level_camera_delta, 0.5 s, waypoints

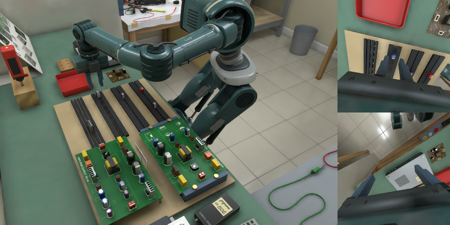R -219 448 1245, 0 100 0, 15 0 -99, 110. L -271 577 821, -1 100 0, 87 1 49, 29. Base. Camera 656, 0 66 75, 100 0 0

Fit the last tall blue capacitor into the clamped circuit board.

R500500500 L500535499500501500500
